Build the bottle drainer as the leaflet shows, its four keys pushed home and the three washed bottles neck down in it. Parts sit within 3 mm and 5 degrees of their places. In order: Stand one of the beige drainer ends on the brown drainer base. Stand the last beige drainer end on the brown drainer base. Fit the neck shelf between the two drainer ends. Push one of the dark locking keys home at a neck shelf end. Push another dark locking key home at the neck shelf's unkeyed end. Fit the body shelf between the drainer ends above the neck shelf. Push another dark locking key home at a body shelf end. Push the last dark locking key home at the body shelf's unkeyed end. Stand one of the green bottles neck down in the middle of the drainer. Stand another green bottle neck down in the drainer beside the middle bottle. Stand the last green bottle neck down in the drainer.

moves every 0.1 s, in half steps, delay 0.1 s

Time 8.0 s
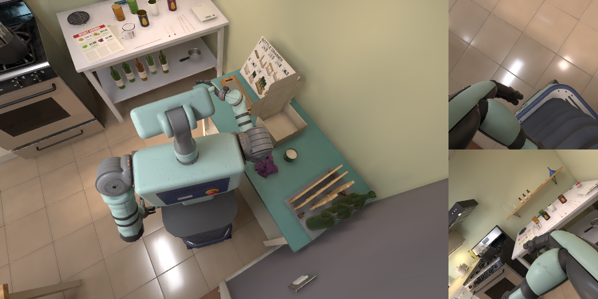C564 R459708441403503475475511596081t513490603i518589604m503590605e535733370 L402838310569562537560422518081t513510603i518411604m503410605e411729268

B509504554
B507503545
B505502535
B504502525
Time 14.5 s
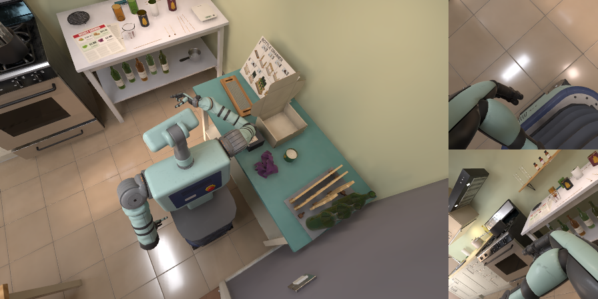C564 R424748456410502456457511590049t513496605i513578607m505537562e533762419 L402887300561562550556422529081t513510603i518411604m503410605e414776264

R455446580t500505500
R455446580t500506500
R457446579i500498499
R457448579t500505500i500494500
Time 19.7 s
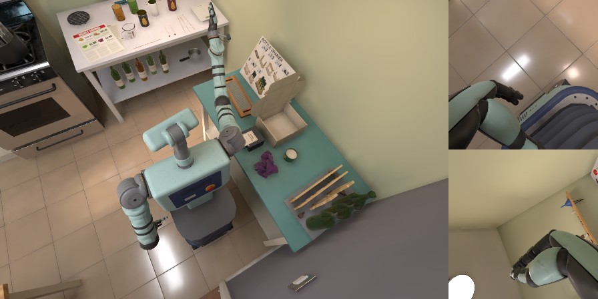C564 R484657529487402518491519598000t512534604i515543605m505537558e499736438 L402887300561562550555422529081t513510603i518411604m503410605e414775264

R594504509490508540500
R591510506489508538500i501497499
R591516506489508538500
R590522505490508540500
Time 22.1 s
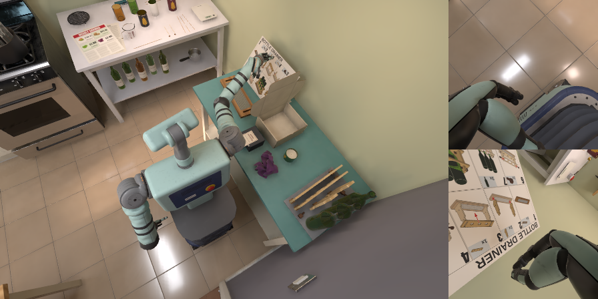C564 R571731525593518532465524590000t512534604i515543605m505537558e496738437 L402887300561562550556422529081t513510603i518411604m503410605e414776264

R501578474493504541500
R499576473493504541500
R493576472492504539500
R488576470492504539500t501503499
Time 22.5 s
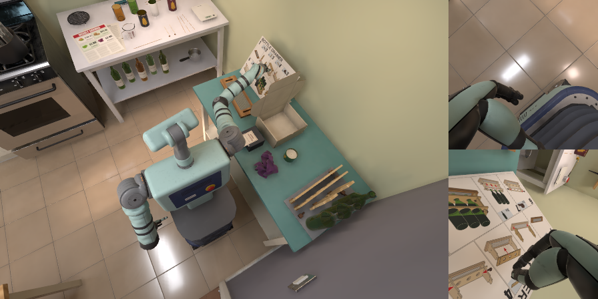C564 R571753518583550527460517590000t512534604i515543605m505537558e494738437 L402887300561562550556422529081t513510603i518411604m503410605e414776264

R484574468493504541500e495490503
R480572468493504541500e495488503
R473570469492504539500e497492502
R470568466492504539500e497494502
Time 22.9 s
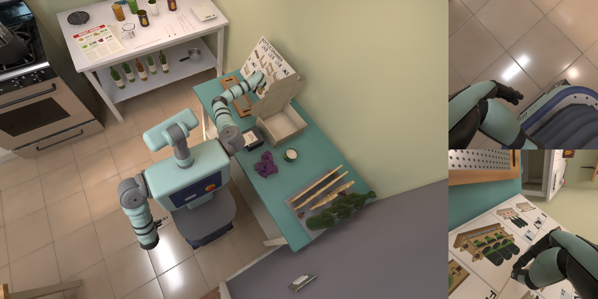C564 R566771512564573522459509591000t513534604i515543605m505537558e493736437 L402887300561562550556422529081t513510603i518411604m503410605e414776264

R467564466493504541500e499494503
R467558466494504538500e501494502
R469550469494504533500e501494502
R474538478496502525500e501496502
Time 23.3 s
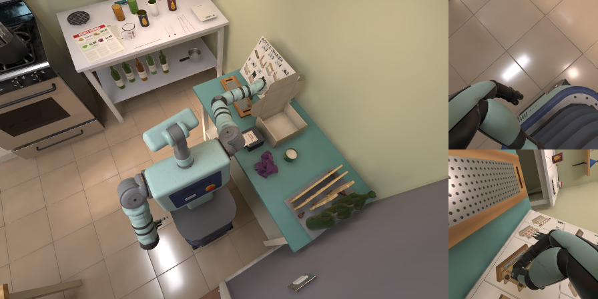C564 R558786504541590516460502592000t513534604i515543605m505537558e493735438 L402887300561562550556422529081t513510603i518411604m503410605e414775264

R482522485497502515500
R492508491498502508500
hold
hold
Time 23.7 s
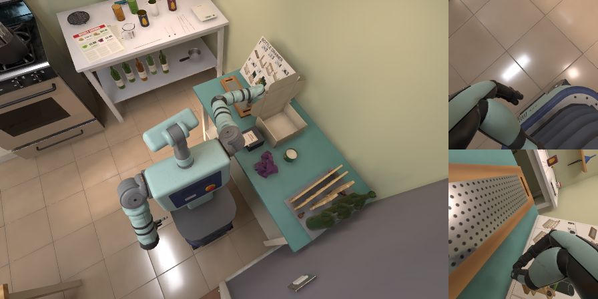C564 R555792502532594514461500592000t513534604i515543605m505537558e493735438 L402887300561562550555422529081t513510603i518411604m503410605e414776264

hold
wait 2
R499494498
R501492497
hold
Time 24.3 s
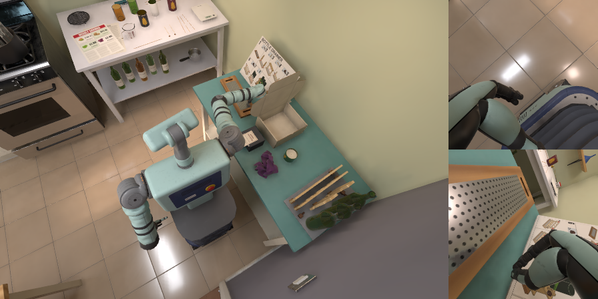C564 R555791502531594514461500592000t513534604i515543605m505537558e493735438 L402887300561562550556422529081t513510603i518411604m503410605e414776264

Ri500497499
Rt500503499
hold
R488498502500498500500
R470500512500494500500
R470510512500494500500
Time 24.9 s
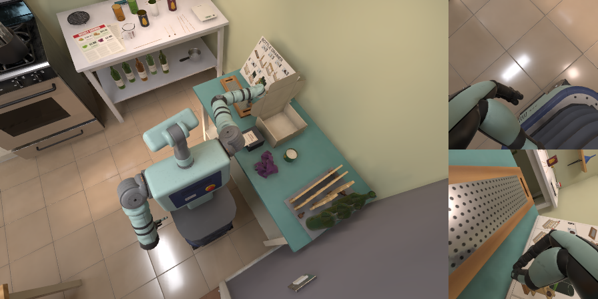C564 R553791502531594514460500592000t512534603i515543605m505537558e491735437 L402887300561562550556422529081t513510603i518411604m503410605e414776264

R482526505
R493534499
R495534496
R489524492500502500500
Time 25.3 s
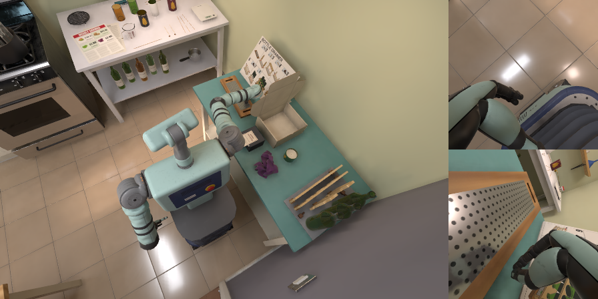C564 R549798504531594514458500591000t512534603i515543605m505537558e492740436 L402887300561562550555422529081t513510603i518411604m503410605e414776264

R480510488500504500500
R475498484500504500500
R471498482500504500500
R471498482500506500500e465494490
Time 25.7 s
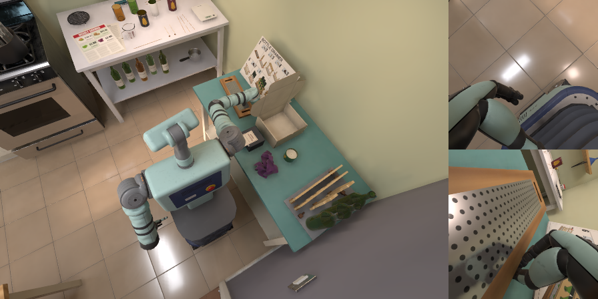C564 R546800502531594514460500592000t512534603i515543605m505537558e488741434 L402887300561562550556422529081t513510603i518411604m503410605e414776264

R471498484500506500500e466492489
R471498484500506500500
R472496483500506500500
R471496484499504498500
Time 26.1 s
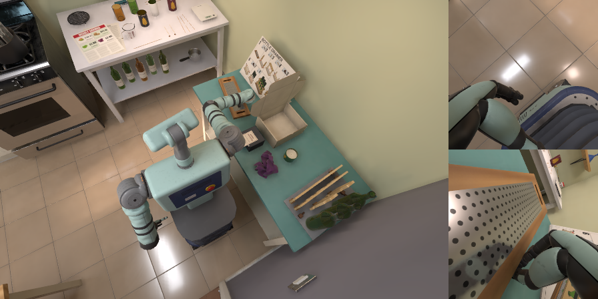C564 R539800498532594512465499594000t512534603i515543605m505537558e478740431 L402887300561562550556422529081t513510603i518411604m503410605e414775265

R471498484499506498500
R473498485500506500500
R473496485500506500500
R474496487500506500500
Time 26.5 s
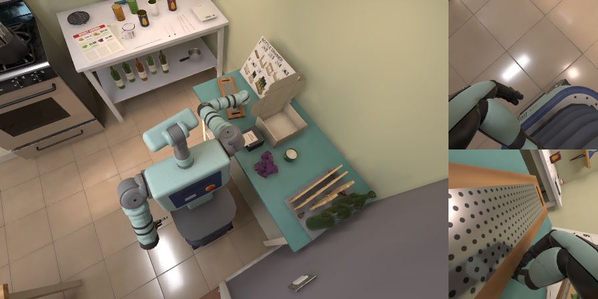C564 R533800495533594511469500595000t512534603i515543605m505537558e472739427 L402887300561562550555422529081t513510603i518411604m503410605e414775265

R476498490500504500500
R478498489500504500500t500502499
R480496488500504500500
R481496490498504501500e482490492
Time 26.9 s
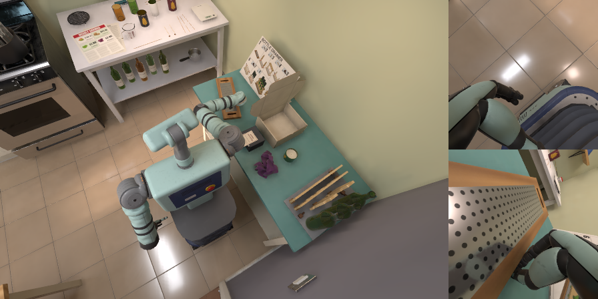C564 R528800493533594510473500596000t512534603i515543605m505537558e467739424 L402887300561562550555422529081t513510603i518411604m503410605e414775265

R482496492e483490494
R485498494500502500500e486496492
R494498497
R503492498
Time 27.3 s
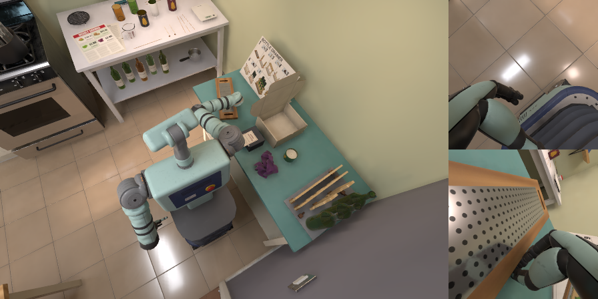C564 R525800492533594509475500597000t512534603i515543605m505537558e465738423 L402887300561562550555422529081t513510603i518411604m503410605e414776264

R512486500
R510474501
R504460500
R503456498t500497501i499502501m500500505
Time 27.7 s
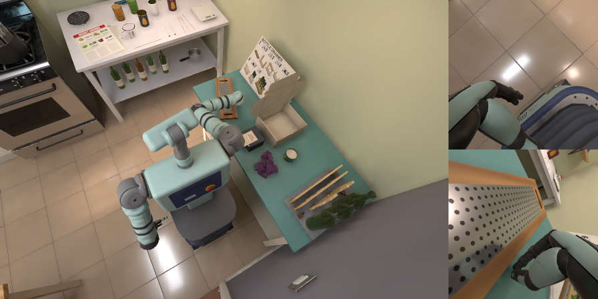C564 R526797492533594508475500597000t512534603i515543605m505537558e464735424 L402887300561562550555422529081t513510603i518411604m503410605e414775264

R502464499t500499501i499501501
R502478499t500500501
Rt500502500
Rt500503500
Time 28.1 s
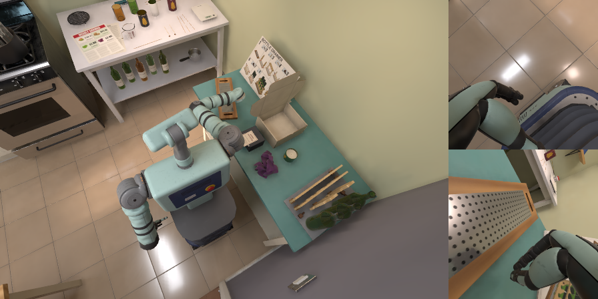C564 R526791492533594509475500597000t512532604i514544606m505537562e464732425 L402887300561562550555422529081t513510603i518411604m503410605e414775264

Rt501506498i501491497
Rt503517492i504479490m500500498
R504480503504506500500t502511495i503486494
R507456508512512500500t501491501i500509502m500500499e489478501
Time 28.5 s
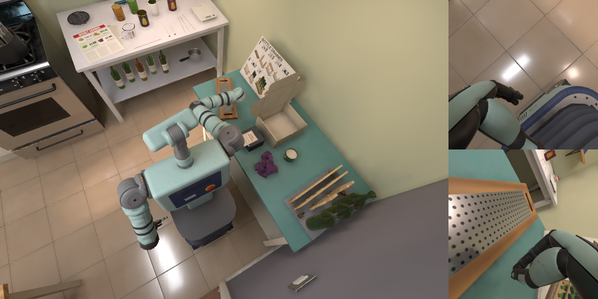C564 R527789492533594509477499597000t511534604i514540605m505537561e463732425 L402887300561562550555422529081t513510603i518411604m503410605e414775264

R511432512518518499500t501470501i498529502m500500501e484468500
R518412515524526498500t501465501i498539501e482464496
R523402512527528499500i500532499
R525398509528528500500i500517498
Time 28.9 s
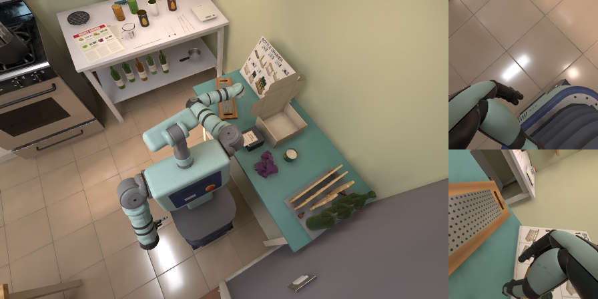C564 R530771496536591519494482598039t512504605i512575607m505537562e460724424 L402887300561562550555422529081t513510603i518411604m503410605e414775264

R528400505528530500500t500495499
R532400500528530500500e487456498
R537400496526528501500e491456500
R538402490526528501500i500499500e496462500
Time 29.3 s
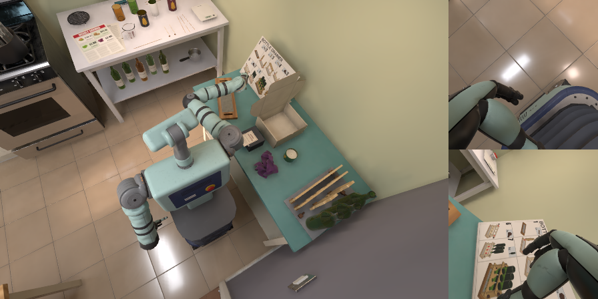C564 R537749497540587529516462591047t512499604i513580606m505537562e457714424 L402887300561562550555422529081t513510603i518411604m503410605e414776264

R540404485528530500500t500501500e494462497
R543406478528530500500
R543408474527528503500
R545410470527528503500
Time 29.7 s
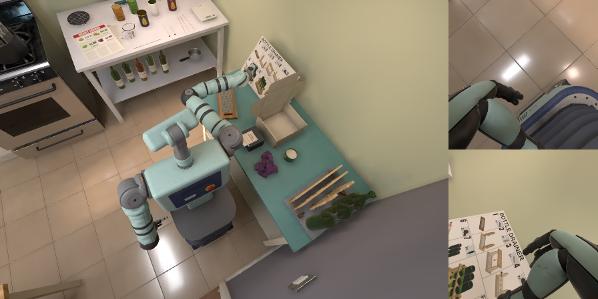C564 R546728493545581537536445575046t512500604i513579606m505537562e457705424 L402887300561562550555422529081t513510603i518411604m503410605e414776264

R548412464526530501500
R551416460526530501500
R552420455527530503500e506454499
R552422450527528503500
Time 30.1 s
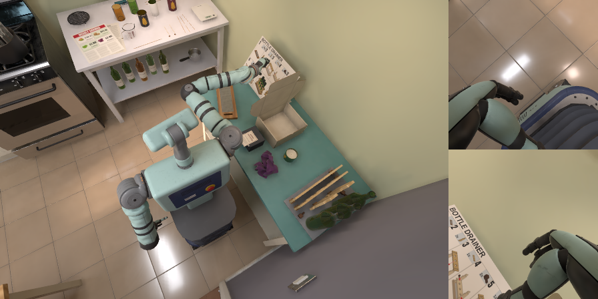C564 R558709484552574542552433552046t512500604i513579606m505537562e458695424 L402887300561562550555422529081t513510603i518411604m503410605e414776264

R552426446527528503500
R555428442527530503500
R554434437524530502500
R554438433524530502500
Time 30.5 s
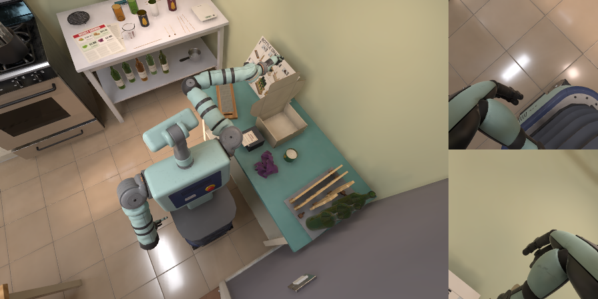C564 R570693472560567544563427525046t512500604i513579606m505537562e461686424 L402887300561562550555422529081t513510603i518411604m503410605e414776264

R556442428527530503500
R555446426527530503500
R555452423525532504500
R555456421525532504500
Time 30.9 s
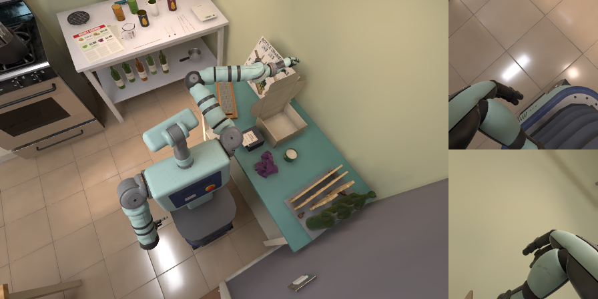C564 R582681455568560542568427495046t512500604i513579606m505537562e466677424 L402887300561562550555422529081t513510603i518411604m503410605e414776264

R554460417524530502500
R553466415524530502500
R551472414524532502500
R549478411524532502500
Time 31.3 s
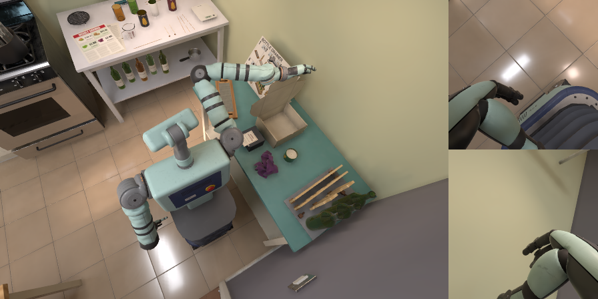C564 R593675439574555538566432469046t512500604i513579606m505537562e472671425 L402887300561562550555422529081t513510603i518411604m503410605e414776264

R548482409524532502500
R548488409524532502500
R547494407523532503500
R546498406523532503500
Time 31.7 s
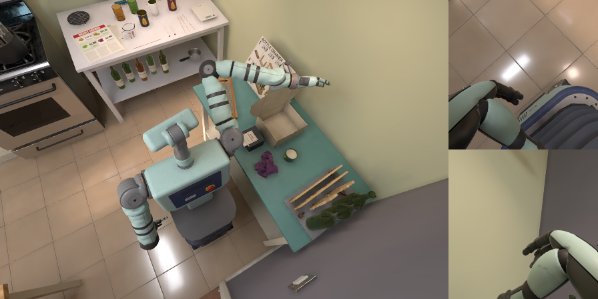C564 R605672416581551527556444439046t512500604i513579606m505537562e484663426 L402887300561562550555422529081t513510603i518411604m503410605e414776264

R542504408523532503500
R540508407523534503500
R538514408523534503500
R536520409520534503500
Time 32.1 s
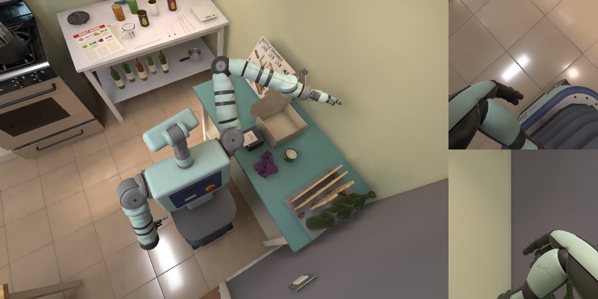C564 R615674395585550515539458418046t512500604i513579606m505537562e498658426 L402887300561562550555422529081t513510603i518411604m503410605e414776264

R532524409520534503500
R531528412520534503500
R527532414518536504500
R526538415518536504500
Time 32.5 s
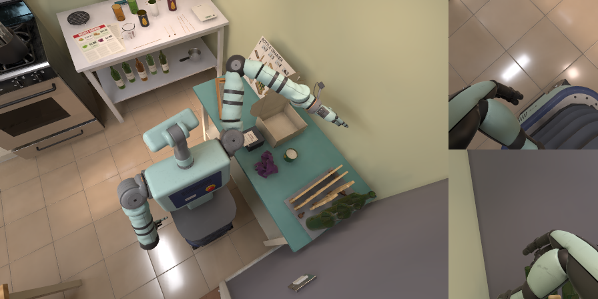C564 R622681374586551500517473405046t512500604i513579606m505537562e513656424 L402887300561562550556422529081t513510603i518411604m503410605e414776264

R522542417518536504500
R520546420517534502500
R516550422515534503500e576516488
R515554425516536505500
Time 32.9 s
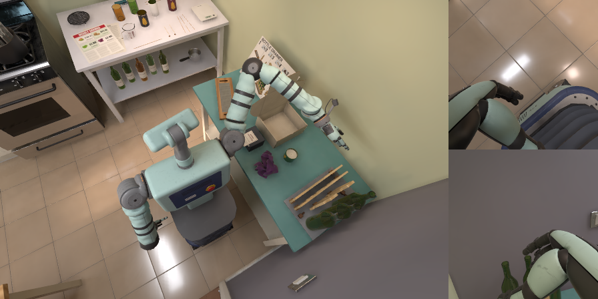C564 R627692356582555484491486401046t512500604i513579606m505537562e530657421 L402887300561562550556422529081t513510603i518411604m503410605e414776264

R514558430515536503500
R511562434514536504500
R507564439512538505500
R504566442512538505500
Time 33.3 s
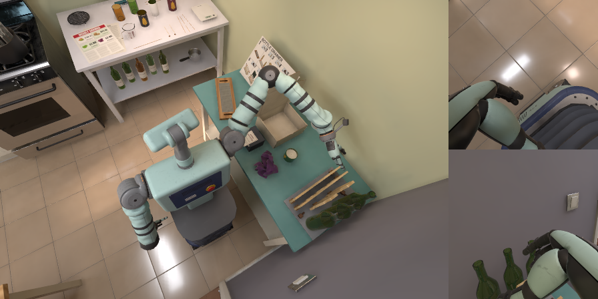C564 R629707340573560468463496407046t512500604i513579606m505537562e547662415 L402887300561562550556422529081t513510603i518411604m503410605e414776264

R505568447510536506500
R503570452509538504500
R502572458509538504500
R499574462507536505500
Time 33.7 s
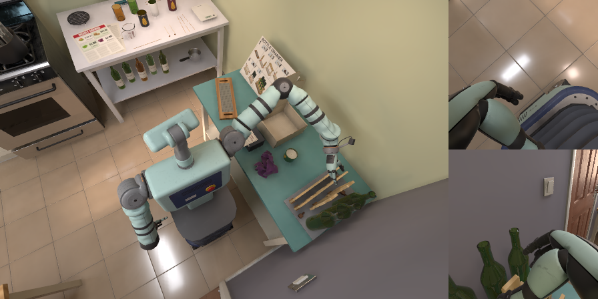C564 R630724329559566453437501422046t512500604i513579606m505537562e562672408 L402887300561562550556422529081t513510603i518411604m503410605e414776264

R499574469506536506500
R497570474506534506500
R496556481505528504500
R498538488504520503500
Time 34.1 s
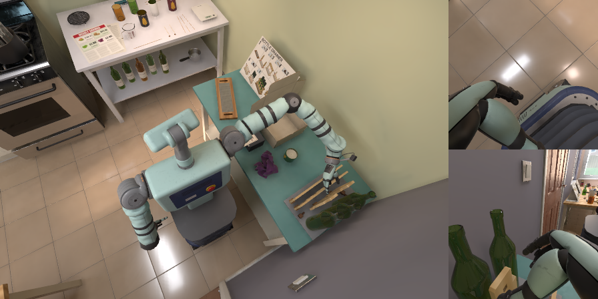C564 R630740322542570443419500441046t512500604i513579606m505537562e573684400 L402887300561562550556422529081t513510603i518411604m503410605e414776264

R497520495501510502500
R497506499500504500500
hold
hold
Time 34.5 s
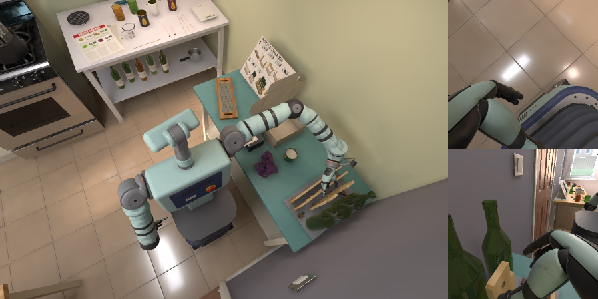C564 R630743321539571441416500445046t512500604i513579606m505537562e575687397 L402887300561562550556422529081t513510603i518411604m503410605e414776264

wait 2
R496496500
hold
R497494502
hold
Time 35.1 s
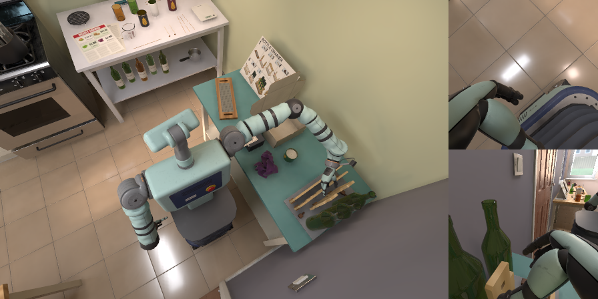C564 R630743322539571441416500445046t512500604i513579606m505537562e574687398 L402887300561562550556422529081t513510603i518411604m503410605e414776264

hold
R499500498
R508512489500498500500
R517524481
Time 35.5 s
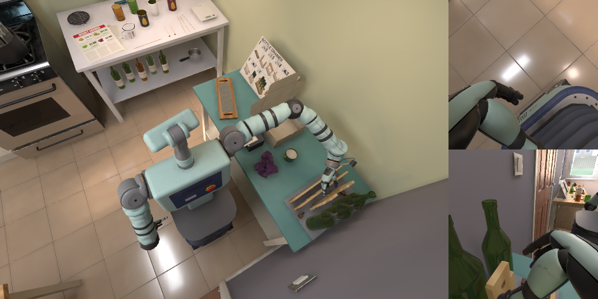C564 R630744321539571441417500445046t512500604i513579606m505537562e575687397 L402887300561562550556422529081t513510603i518411604m503410605e414776264

R518524479
R514520481
R510514485
R505510488
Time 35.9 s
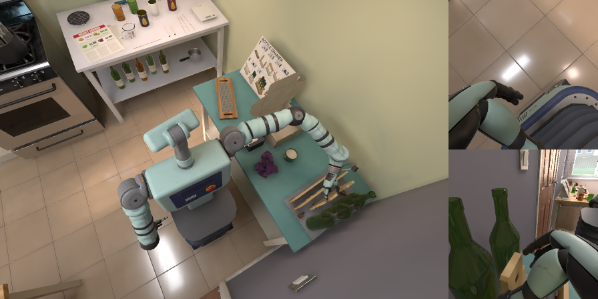C564 R635750316539571441417500445046t512500604i513579606m505537562e578694392 L402887300561562550556422529081t513510603i518411604m503410605e414776264

hold
R497498499
hold
Rt500503500i500498500
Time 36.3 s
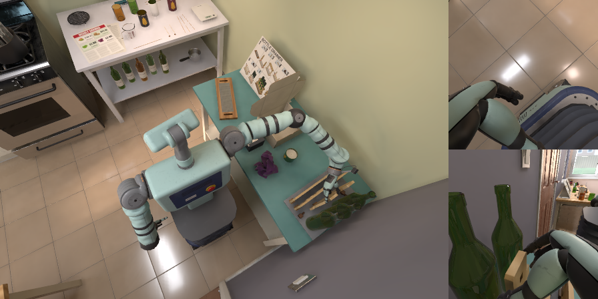C564 R635751315539571441417500444046t512500604i513579606m505537562e579695391 L402887300561562550556422529081t513510603i518411604m503410605e414776264

Rt500505500i500496500
Rt500505500
R498496501t500505500i500496500
Rt500504500i500496500
Rt500504500i500496500
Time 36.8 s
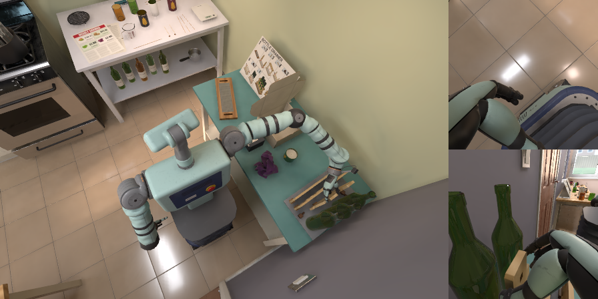C564 R635751315539571441417500444039t512505604i513575606m505537562e579695391 L402887300561562550556422529081t513510603i518411604m503410605e414776264

Rt500504500i500496500
Ri500496500
Rt500504500i500496500
Rt500504500i500499500
Ri500497500
Rt501511499i501489499m500500498
Rt502518497i502481497m500500497
Rt502520497i502479497
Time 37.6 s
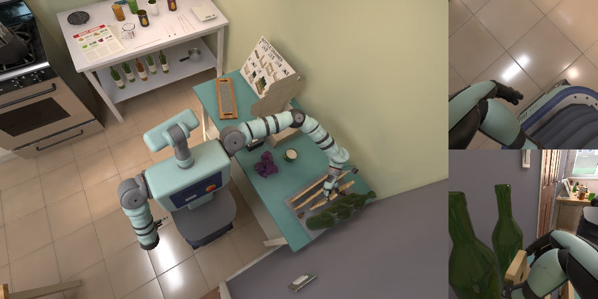C564 R635751315539571441417500444029t513511604i513568605m505537560e579695391 L402887300561562550556422529081t513510603i518411604m503410605e414776264

R496494500t502521496i502478496m500500497
R497482502m500500497
R498466501t501522496
R498450501m500500497
R496438500
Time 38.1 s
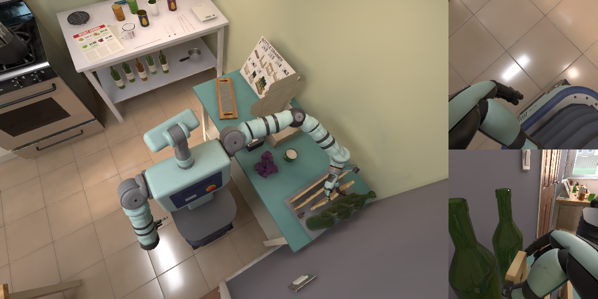C564 R635747316539571441417500444029t512511604i513568605m505537557e578693392 L402887300561562550556422529081t513510603i518411604m503410605e414776264

R496442500
R496456500t503522496m500500498
R498474501
hold
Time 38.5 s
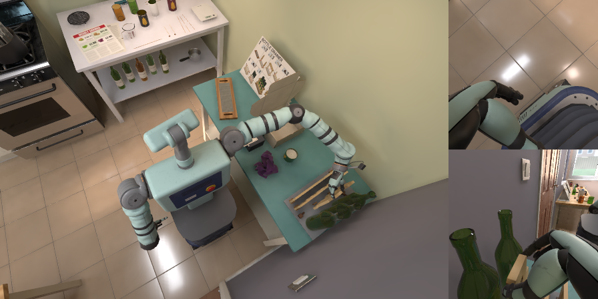C564 R635737315539571441417500444029t512511604i513568605m505537555e577690394 L402887300561562550556422529081t513510603i518411604m503410605e414776264

hold
hold
hold
hold
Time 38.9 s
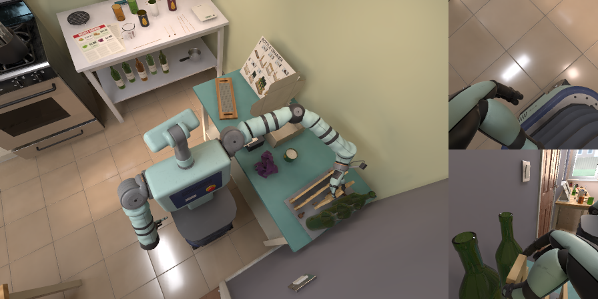C564 R635736315539571441417500444029t512511604i513568605m505537554e577690393 L402887300561562550556422529081t513510603i518411604m503410605e414776264

hold
R496496500
hold
hold
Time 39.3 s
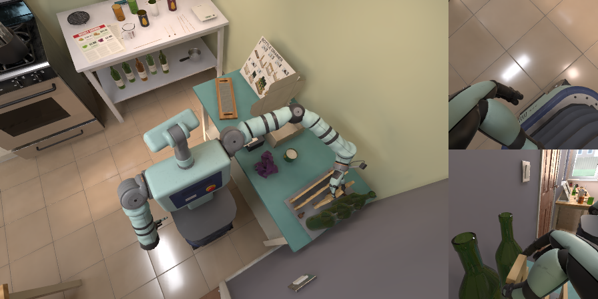C564 R635736315539571441417500444029t512511604i513568605m505537554e577690394 L402887300561562550556422529081t513510603i518411604m503410605e414776264

R497490502
R497482502
R496470500
R493456499
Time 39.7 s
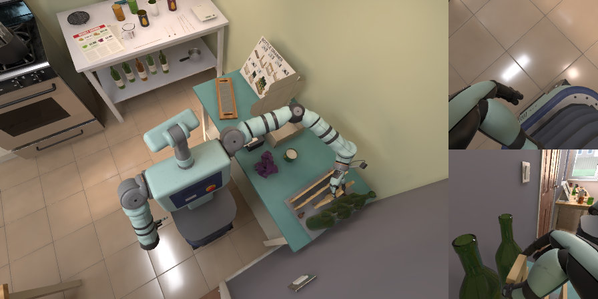C564 R635734315539571441417500444029t512511604i513568605m505537554e576689394 L402887300561562550556422529081t513510603i518411604m503410605e414776264

R493438499
R492418498
R489402497498500501500
R485390497498498501500
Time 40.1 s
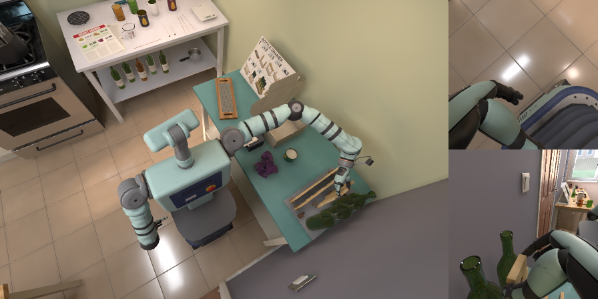C564 R634722315539571441417500444029t512511604i513568605m505537554e575687395 L402887300561562550556422529081t513510603i518411604m503410605e414776264

R478384501499496503500
R469384506499494503500
R459392516498488501500
R448400529498482501500
